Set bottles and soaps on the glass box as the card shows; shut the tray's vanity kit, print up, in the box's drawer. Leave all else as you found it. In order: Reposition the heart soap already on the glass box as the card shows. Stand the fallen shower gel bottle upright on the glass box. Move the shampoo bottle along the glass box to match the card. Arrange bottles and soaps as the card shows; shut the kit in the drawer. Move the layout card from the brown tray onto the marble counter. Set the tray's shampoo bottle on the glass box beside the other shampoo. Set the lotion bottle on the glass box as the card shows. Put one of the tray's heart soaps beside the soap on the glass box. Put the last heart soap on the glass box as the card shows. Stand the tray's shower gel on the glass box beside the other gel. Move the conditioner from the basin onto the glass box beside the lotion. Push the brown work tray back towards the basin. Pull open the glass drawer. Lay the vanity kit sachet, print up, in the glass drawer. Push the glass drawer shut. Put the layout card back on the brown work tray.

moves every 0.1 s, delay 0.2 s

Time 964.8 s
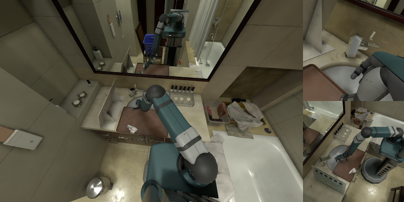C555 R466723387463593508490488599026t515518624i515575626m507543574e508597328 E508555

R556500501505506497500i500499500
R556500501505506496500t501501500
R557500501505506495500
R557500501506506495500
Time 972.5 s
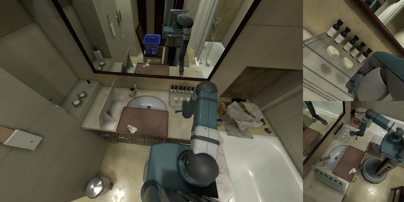C555 R582726391510593535526464590000t521544580i518545624m506544574e569600334 E508555

R500501501
hold
R500501500
hold
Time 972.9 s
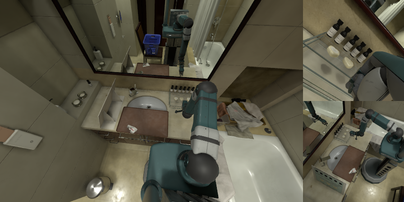C555 R582727391510593535526464590000t521544581i518547624m506544574e569600334 E508555

hold
R500503506497500501500
R501506512494500502500
R501511511493500502500
R501516506495500501500
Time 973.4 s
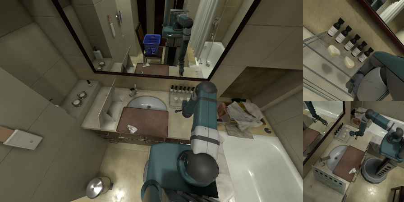C555 R582728393509595531526468591000t521544580i518547624m506544574e569601335 E508555

R500515500497500501500
R500512495498500501500
R499506491499500500500
R499502487
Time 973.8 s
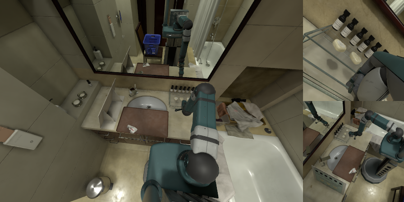C555 R582734394507597525527474593000t521544580i518547624m506544574e569605335 E508555

R498501481500501500500i500499500
R498501474i500496499
R497501470
R497501470500501500500
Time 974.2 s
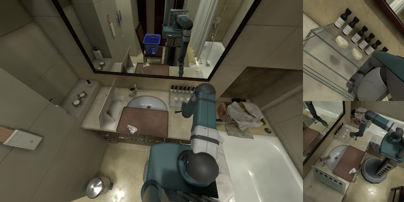C555 R581735385508596525527474593000t521544581i517553626m506544574e570604335 E508555

R497501470i501494498
R497501469499502500500i501493498
R497501469i501493498
R497500470i501494498
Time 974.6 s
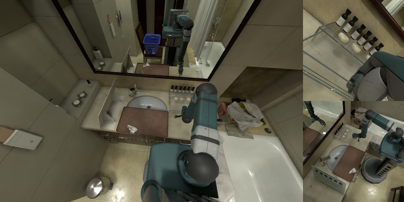C555 R580735375508596525529474592000t521544581i517550625m506544574e571603334 E508555

R497500476500501500500i501494498
R498499483i501494498
R500495494i501494498
R501488503499500501500
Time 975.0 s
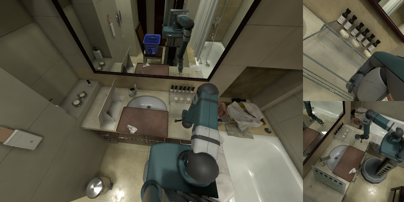C555 R579735366508596525530474592000t521544581i517549625m506544574e572603334 E508555

R501476506497500501500i501494498
R500466504495500502500i500497499
R500461503495500502500i500501500
R501461503495500501500i500502501
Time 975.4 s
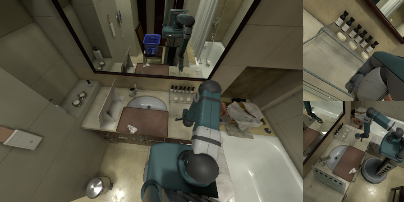C555 R579723367506598520531479593000t521544580i518544623m506544574e572592332 E508555

R501468502496500501500
R500478502497500501500
R500489501i499502501
hold
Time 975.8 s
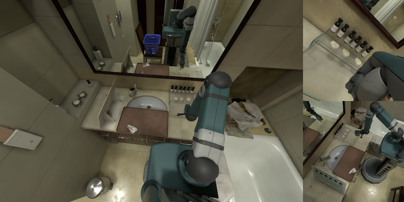C555 R579712368505599515531484594000t521544580i518546624m506544574e570577326 E508555

hold
hold
Rt500500502i500504501
Rt499498518i498518504
Rt496481538i497538504
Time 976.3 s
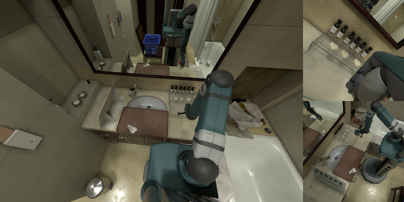C555 R579711368505599515531484594000t521544581i517547624m506544574e570576326 E508555

Rt495458541i498546500
Rt495447526i500541496
Rt498462508i501525495
Rt499480499
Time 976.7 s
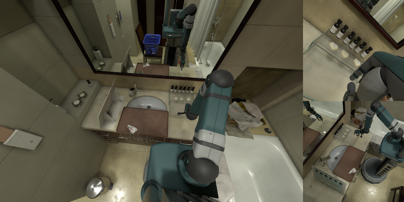C555 R579711368505599515531484594044t516510625i515594627m506544574e570576326 E508555

Rt500492498
hold
hold
hold
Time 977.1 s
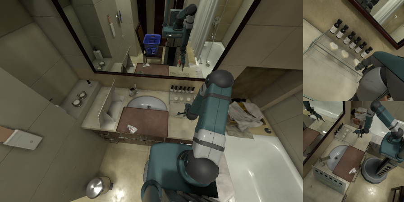C555 R579711368505599515531484594071t515488623i516605624m506544574e570576326 E508555

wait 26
R492500498499498500500t500514501i500485501
R483501495499496500500t500516501i500483501
R471503492499492499500i500485501
R460504489499489499500t500511500i500487500
